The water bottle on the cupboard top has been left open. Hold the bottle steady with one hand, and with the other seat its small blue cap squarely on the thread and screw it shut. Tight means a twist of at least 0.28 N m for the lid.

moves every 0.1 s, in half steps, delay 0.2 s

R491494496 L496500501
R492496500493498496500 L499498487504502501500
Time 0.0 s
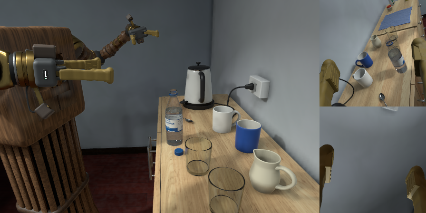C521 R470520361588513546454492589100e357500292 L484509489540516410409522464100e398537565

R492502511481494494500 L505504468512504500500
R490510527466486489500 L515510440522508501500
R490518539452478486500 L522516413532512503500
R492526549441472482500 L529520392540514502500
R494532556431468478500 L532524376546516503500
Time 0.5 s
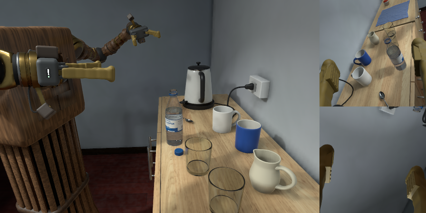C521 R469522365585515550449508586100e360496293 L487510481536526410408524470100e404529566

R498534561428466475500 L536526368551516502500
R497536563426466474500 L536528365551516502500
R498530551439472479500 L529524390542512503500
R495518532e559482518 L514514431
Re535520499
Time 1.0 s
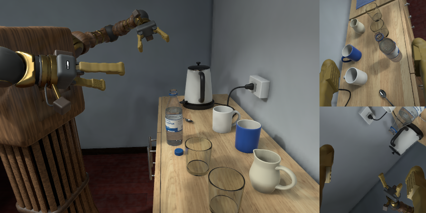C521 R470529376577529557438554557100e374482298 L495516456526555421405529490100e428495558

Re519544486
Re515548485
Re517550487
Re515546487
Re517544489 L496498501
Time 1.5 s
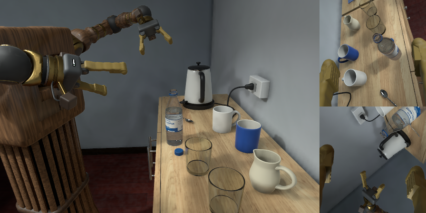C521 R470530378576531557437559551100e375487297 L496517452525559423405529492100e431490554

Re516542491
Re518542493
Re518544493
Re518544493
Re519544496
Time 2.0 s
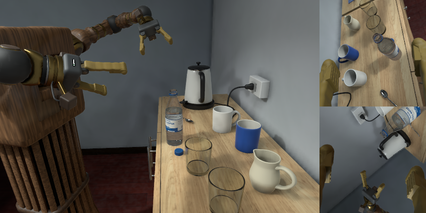C521 R470530378576531557437559551100e374496294 L496517452525559423405529492100e431490554

R497502505493496496500e527532499 L498500489506502499460
R499514524471486490500 L512510451520508502460
R502526541448476483500 L527518410536512503460
R503536554433468478500 L537524379546514503468
R505540556426466474500 L540528367551516502500e615408299
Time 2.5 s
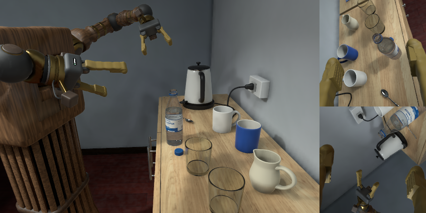C521 R470532381574535558437567539100e377500294 L498518446522566428404529497069e437482547

R504542558424466474500 L536530367551516502500e606438283
R504542558424466474500e607428567 L536534367553516503500e597468271
R507544557423466476500e607426577 L538540367553516503500
R507544555423466476500 L534552374553518503500
R507542555423464476500 L526576393551518502500
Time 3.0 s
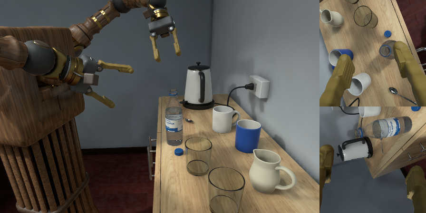C521 R472541392568552552449584483100e395486304 L508525419513588455404523518056e454467508

R509542557426464474500 L516602422551516502500
R511542555426464474500 L508626453551516502500
R511542553426466474500 L501638478551516502500e524612348
R511542553424466474500 L497646495547516502500e521624372
R513542554424466474500 L495646505541514500500
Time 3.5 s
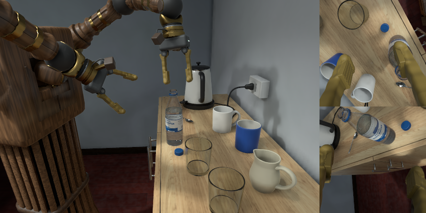C521 R475551404568564536477564427100e413471326 L512549403506600492408508538056e461476471

R513544554424466474500 L494646509533510501500
R514542552426466474500 L492642509525508499500
R513538548431470478500e538494651 L491632506
R512532541441472480500e532510621 L493614505
R510526533452478484500e524518589 L493590505
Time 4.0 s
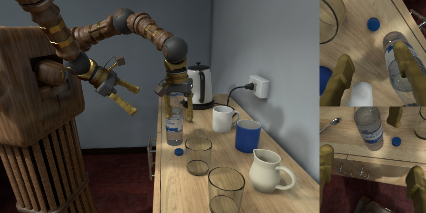C521 R479559414573566518506520402100e423462359 L512578403505599511411499545056e463494455

R505518524466484489500 L493564505
R501510515 L493536505
hold
hold
hold
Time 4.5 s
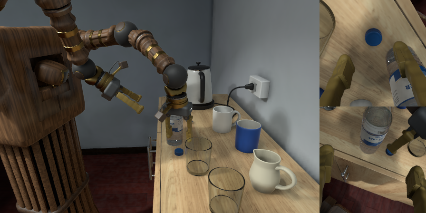C521 R480562418576564512515500401100e425463374 L512589403505599511411500545056e463502453

R496500501500500500500
hold
hold
hold
R493498503 L491494504
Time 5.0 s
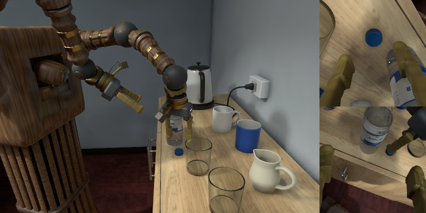C521 R480562418576564512515500401100e425463374 L512589403505599511411500545056e463502453

hold
hold
hold
hold
L491514504500500500490
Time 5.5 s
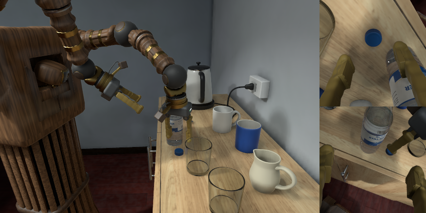C521 R480562418576564512515500401100e425463374 L512589403505599511411500545056e463502453

L491530504
L489550506
L490558508
L490556508
L492548509
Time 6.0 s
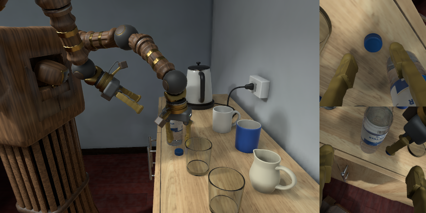C521 R480562418576564512515500401100e425462374 L512596403505599511410499545046e463507452

L492534507
L492522507
hold
hold
hold
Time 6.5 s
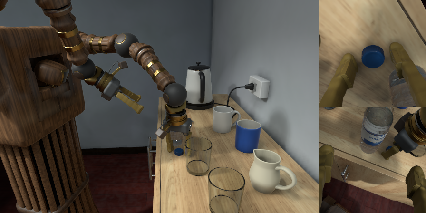C521 R480562418576564512515500401100e425462374 L512603404505599511410499545046e463512451

L492496507500500498460
L492496507500500498460
L492496507500500498460
hold
hold
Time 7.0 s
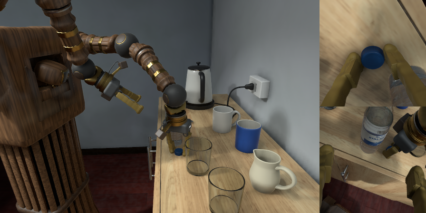C521 R480562418576564512515500401100e425463374 L512604404505599511410500544030e463512451

L491496504500500500500
hold
L491496504
hold
hold
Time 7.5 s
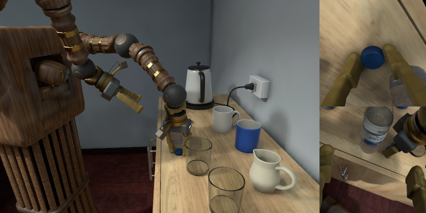C521 R480562418576564512515500401100e425463374 L512604404505599511410500544030e463512451

R496498501 L493474503e493530494
R496500501 L494450501
R505508503 L494418499500496498500
R521520506 L495394497500492500500
R541536509 L493370496500486500500
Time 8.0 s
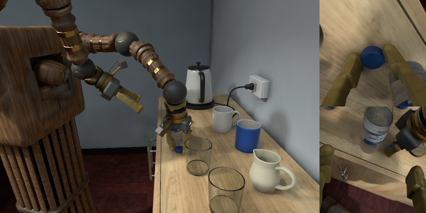C521 R480563418576564512515500401100e425463374 L512598404505599511410500544030e464508452

R559548510 L494358501500480500500
R571558513 L492352507500478500500e491458496
R577564514e552594496 L491350512500476500500e490462500
R581568515e553606489 L491352525500476500500e491460506
R581568513e549610490 L490356539502476500500e491458514
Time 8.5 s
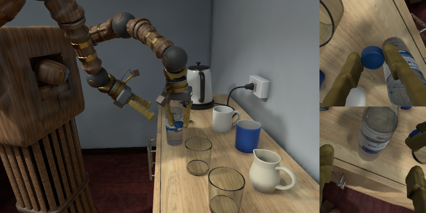C521 R492573420576564512515500401100e432473376 L512570403504599511405500532030e462491455

R575564512e544612487 L487370554502476500500
R567556510e535602491 L485388570502476500500
R551546509e525586497 L485422581500478500500
R538534506500500500460e518568504 L487454583500478500500
R520520504500500500460 L487488571500482500500
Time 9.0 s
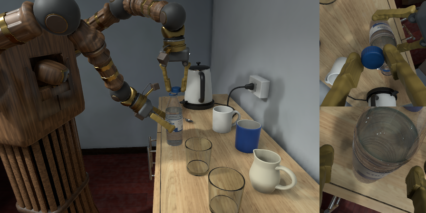C521 R508586423576564512515500401100e439491375 L511545413502599512401501516030e459474467

R508508502500500500460 L489510551502486500500
L492514529502492500500
hold
L497502505500498500500
R496498499500500500468 L495500503
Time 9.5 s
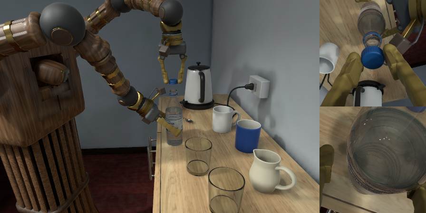C521 R511588423576564512515500401080e440495375 L509545423501599513400500507030e459470475

hold
hold
hold
hold
R496498499500502500496
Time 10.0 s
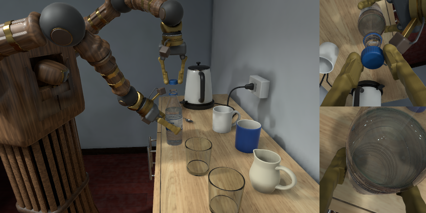C521 R511588423576564512515500401060e440495375 L509545423501599512400500506030e459470475

L496500501
L494508501
L494516501
L492522500
L494526501
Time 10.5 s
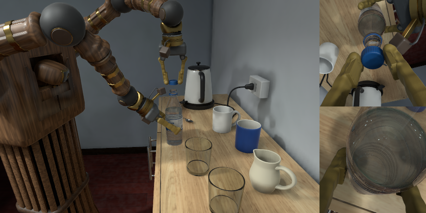C521 R511588423576564511515500401060e440495375 L509546423501599512400500506030e459471475

L494526501
L495524503
L495520503
L495516503
L496510501
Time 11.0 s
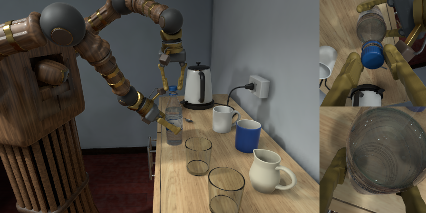C521 R511588423576564511515500401060e440495375 L509551423501599513400500506030e460472474

hold
hold
L496504501500538500500
L496506501498578500500e520536502
L496506501498616500500
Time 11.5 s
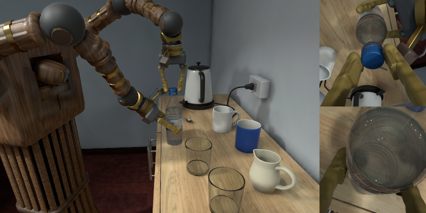C521 R511588423576564511515500401060e440495375 L509552423501599512401500510030e460473474

L498506502496636501500e525540528
L498506502495644505500
L496506501494648507500e530554531
L496508501494648509500
L496508501496650509500
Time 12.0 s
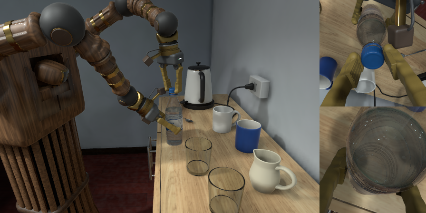C521 R511588423576564511515500401060e440495375 L509552423508599506446500584030e462474482

L496508501498650510500e531564508
L496508501500650510500e529566500
L496508501502648509500e527566489
L493508503504648509500e525564479
L493508503507648508500e523560470
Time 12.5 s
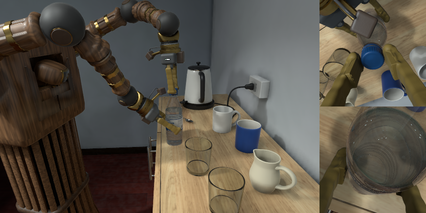C521 R511588423576564512515500401060e440495375 L509552423504600498546500589030e466481489

L493508503507650506500e519554469
L493508503505650503500e516548471
L493508503504650501500e514544472
L495508503502648500500e514542474
L495508503502648500500e514542472
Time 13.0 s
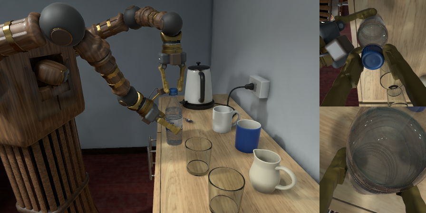C521 R511588423576564512515501401060e440495375 L509553423500600499600500504030e468487489

L495508503502650500500e512538474
L495510503502650500500e512540474
L495510503502650498500e511540476
L497510504502644498500
L497510504500620498500
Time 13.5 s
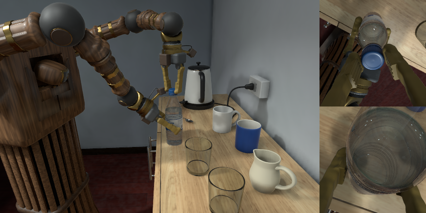C521 R511588423576564512515500401060e440495375 L509553423500600500545500411030e469491490

L497510504500590500500
L496508501500562500500
L496508501500546498500
L496508501500532498500
L496508501500524500500
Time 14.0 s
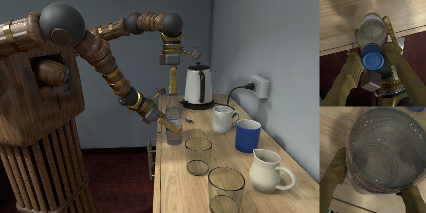C521 R511588423576564511515500401060e440495375 L509553423500600500493500400030e469492490

hold
R498498502500494500505
hold
hold
hold
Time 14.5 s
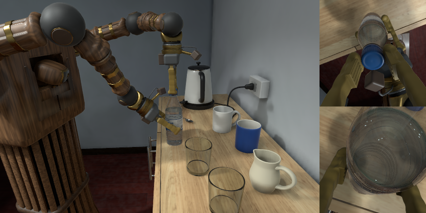C521 R511588423576564510514500401059e440495376 L509553423500600500485500401030e469492490

hold
hold
hold
L495508503500510500500
L495508503500516500500e507528475
L495508503500516500500
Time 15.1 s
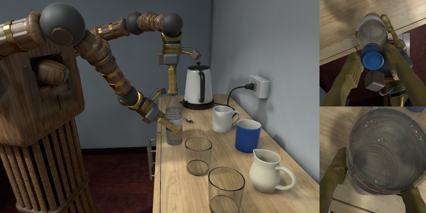C521 R511588423576564511514500401059e440495375 L509553423500600500483500401030e469492490

hold
hold
hold
R498500502498496500540 L496506501500506500526
R498500502498496500540 L496504501
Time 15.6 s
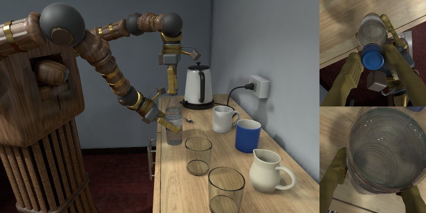C521 R511588423576564511514500401059e440495375 L509553423500600500479500402030e469493490

R496500499500498500537 L496502501
R494496499 L496492501
R480486498 L495478503
R466474495 L495466503
R442456492 L496448501
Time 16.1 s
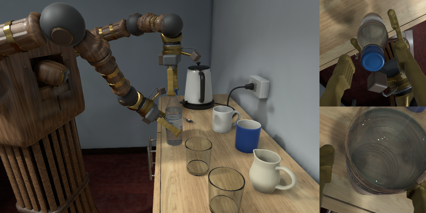C521 R510587423576564512515500401099e440494375 L509552423500600500476500403056e469493490

R424440490 L494432501
R413428488 L494420501e498484461
R411426488 L494418501e496484462
R418434489 L496426501e496488460
R432446492 L496440501e496490462
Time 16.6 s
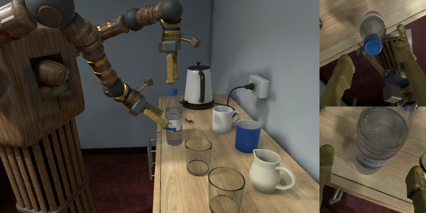C521 R497576421576564512515500401100e436481371 L509540423500600500476500403056e468487490

R454466495 L496460501e499500463
R476482499
hold
hold
hold
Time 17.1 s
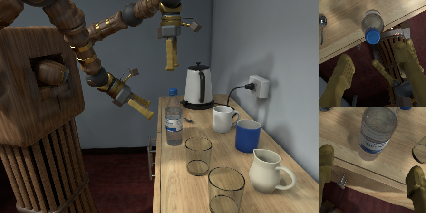C521 R488569420576564512515500401100e432474369 L509532423500600500476500403056e466484488

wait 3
R498498502 L493500503
hold
R498498502
L496500501
hold
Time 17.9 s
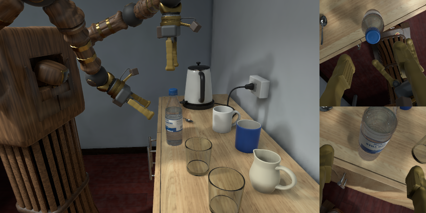C521 R488569420576564512515500401100e432474369 L509532423500600500476500403056e466484489

hold
hold
hold
hold
hold
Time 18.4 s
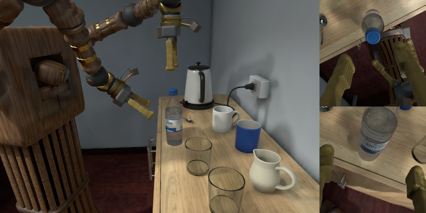C521 R488569420576564512515500401100e432474369 L509532423500600500476500403056e466484489

hold
hold
hold
hold
hold
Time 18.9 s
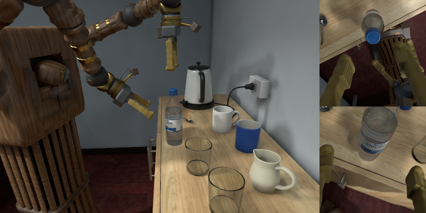C521 R488569420576564512515500401100e432474369 L509532423500600500476500403056e466484489

done
